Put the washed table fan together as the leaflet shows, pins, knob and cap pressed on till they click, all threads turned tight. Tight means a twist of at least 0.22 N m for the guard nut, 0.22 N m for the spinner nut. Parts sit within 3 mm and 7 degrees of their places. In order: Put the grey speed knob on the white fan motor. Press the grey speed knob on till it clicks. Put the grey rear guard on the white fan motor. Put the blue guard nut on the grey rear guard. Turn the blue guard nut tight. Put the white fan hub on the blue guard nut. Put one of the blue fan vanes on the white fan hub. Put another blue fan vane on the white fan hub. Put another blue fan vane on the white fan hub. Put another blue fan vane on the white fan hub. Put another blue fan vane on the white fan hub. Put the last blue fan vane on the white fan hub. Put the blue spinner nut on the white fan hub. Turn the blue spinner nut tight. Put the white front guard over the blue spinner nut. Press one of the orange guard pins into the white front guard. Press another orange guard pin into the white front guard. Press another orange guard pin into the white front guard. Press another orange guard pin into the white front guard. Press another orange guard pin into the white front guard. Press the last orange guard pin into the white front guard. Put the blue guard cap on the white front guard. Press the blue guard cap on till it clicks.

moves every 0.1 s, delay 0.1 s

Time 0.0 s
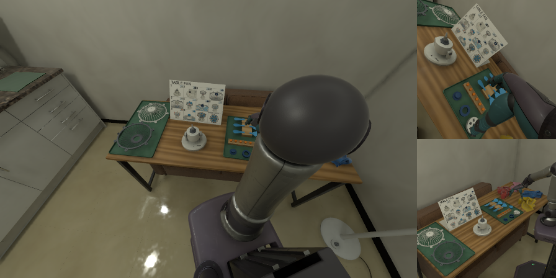C552 R555630365500600500470500595096t515488623i521606624m504606625r487607622l472604602e528528279

hold
B502504495
B507513483
R499500500 B514525467
B521537451
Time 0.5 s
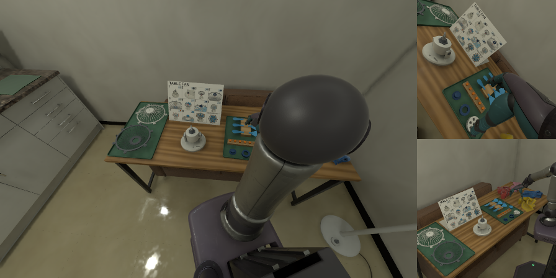C552 R554630365500600500470500595096t515488623i521606624m504606625r487607622l472604602e527528279

B527546440
B531552432
B532553429
B531551431
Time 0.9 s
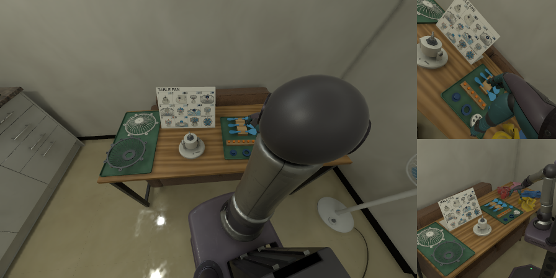C552 R555630365500600500470500595096t515488623i521606624m504606625r487607622l472604602e530528279

B528546438
B523539448
B516528462
B509516478
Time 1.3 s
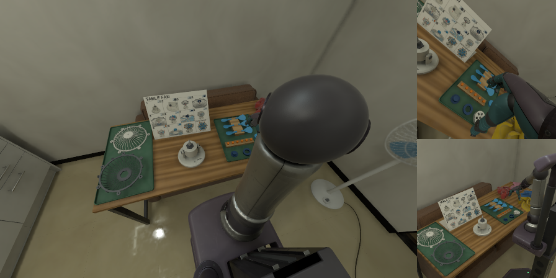C552 R555630365500600500470500595096t515488623i521606624m504606625r487607622l472604602e530528279

hold
hold
hold
hold
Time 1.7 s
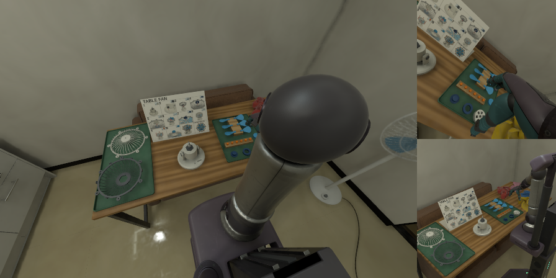C552 R555630365500600500470500595096t515488623i521606624m504606625r487607622l472604602e527528279

hold
hold
hold
hold
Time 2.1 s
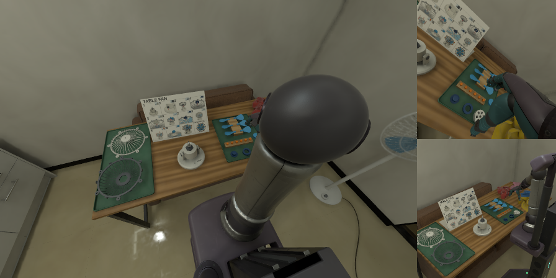C552 R555630365500600500470500595096t515488623i521606624m504606625r487607622l472604602e528528279

hold
Ri501500500r500494501l500499500
Ri502500500m501500500r500467498l502482507
Rm502500500r502438474l505451500
Ri502500500m502500500r502444453l507437474
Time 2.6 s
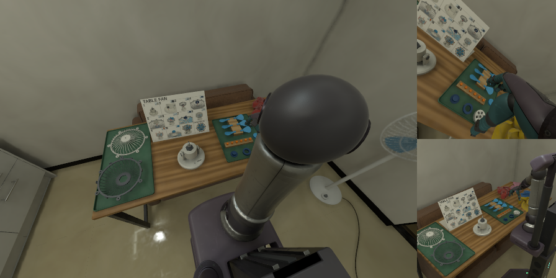C552 R555630365500600500470500595096t515488623i522605624m504606625r487585622l473594607e528528279

Rr503469452l505456455
Rl503484459
hold
Rl501500496
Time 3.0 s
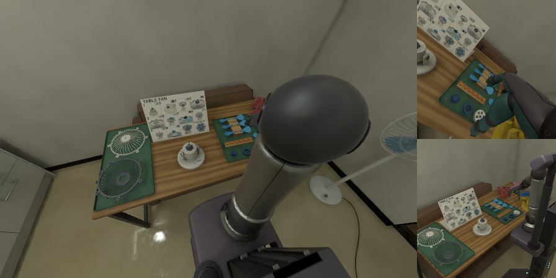C552 R555630365500600500470500595096t515488623i524605624m506606625r490540571l478539564e528528279

Rr501500498l500500498
R502498504501500499500l500500498
R505496512504500497500r500500498
R509492524507500495500r500501497
R514489535510500492500r500500498
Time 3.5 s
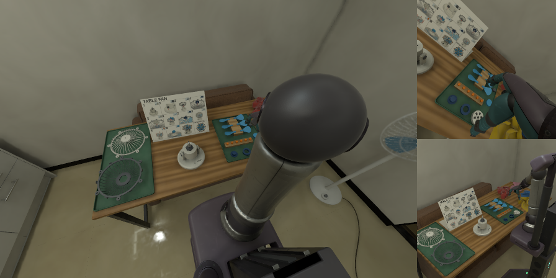C552 R556629368502600503470498595096t515488623i524605624m506606625r490540568l479539560e528528280

R518485546513500490500
R522482555515500487500r500500499
R526479562517502485500e507505527
R529476567517503484500e510507530
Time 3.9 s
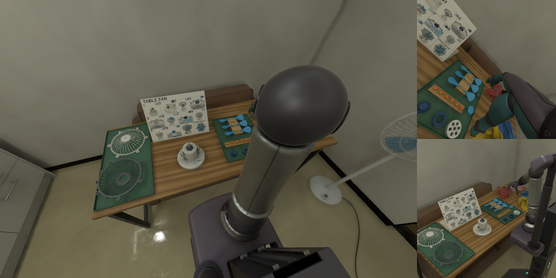C552 R563624385515597518469488594096t515488623i524605624m506606625r490540566l479539560e528529286

R533475570517505483500e513509532
R535475571516507482500e514511536
R537478568515510482500e516514537
R539482563512513484500e518516538
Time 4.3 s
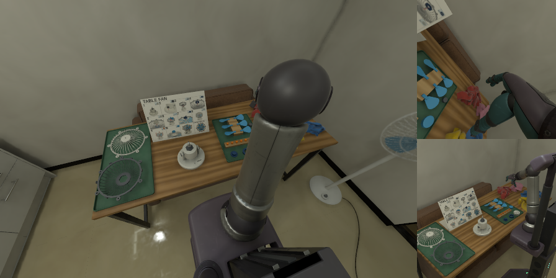C552 R575615411536587534471475593096t515488623i524605624m506606625r490540566l479539560e532532298

R540490556508515487500e522519538
R539498549503516490500e525522539
R537508540497516494500e527525538
R533517532493516498500e526528537
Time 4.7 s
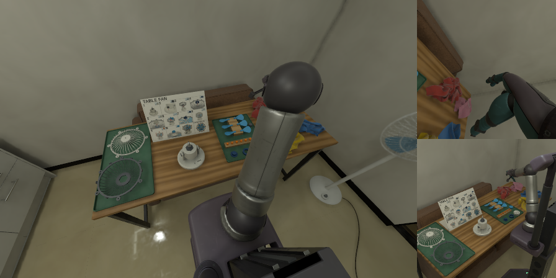C552 R589613430554578532484472595096t515488623i524605624m506606625r490540566l479539560e539538311

R526527524489514504500e527530534
R517536517485511509500e528532532
R508541511483507514500e530533528
R499542507483502518500e531534523
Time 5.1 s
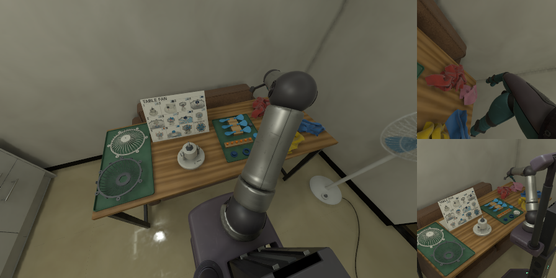C552 R598623438554584512501486599096t515488623i524605624m506606625r490540566l479539560e549549323

R491539504484497521500e531534519
R486534503487493524500e530534515
R482527503490490525500e529532513
R480519503493488525500e527531510
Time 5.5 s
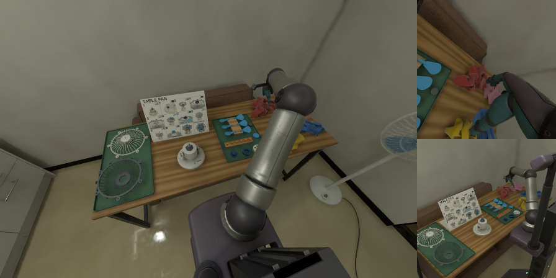C552 R594637439530595496498505600096t515488623i524605624m506606625r490540566l479539560e560560330

R480511503496487523500e524529508
R483506502499488521500e521526505
R486501501502489518500e519522503
R489498501503490515500e515519502
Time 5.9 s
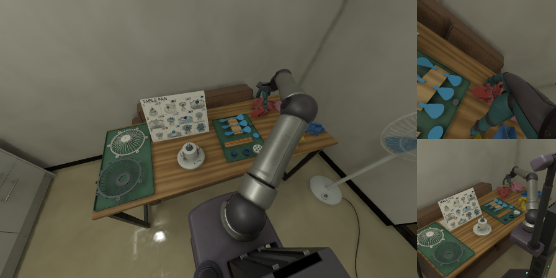C552 R586642441504600493482507598096t515488623i524605624m506606625r490540566l479539560e569570333

R492496501503492512500e511516502
R494497500502494508500e507512502
R497498499502497505500e505506501
hold
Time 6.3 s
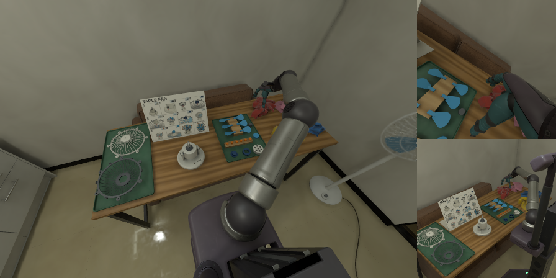C552 R583641441491600496472501596096t515488623i524605624m506606625r490540566l479539560e573576334

hold
R499499499500500500500
hold
hold
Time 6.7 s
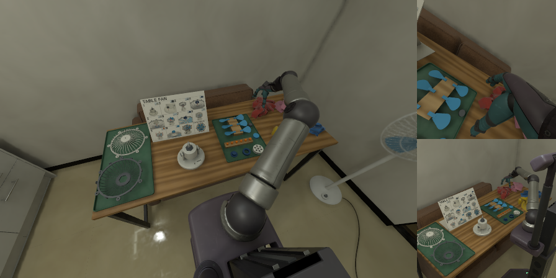C552 R583641441490599497471500596096t515488623i524605624m506606625r490540566l479539560e574576334

R499501498
R500506498e500508501
R500514498e500516501
R500523499e500525501
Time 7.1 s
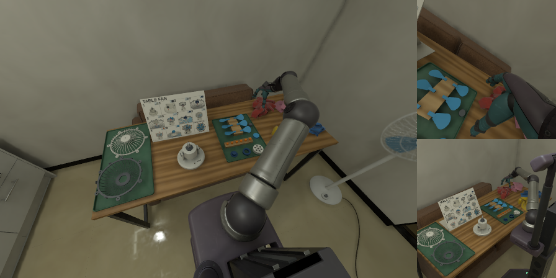C552 R583642441490599497471500596096t515488623i524605624m506606625r490540566l479539560e574577334

R499529499e500528501
R499531499e501529501
R499528498e500527501
R499525498e500527501
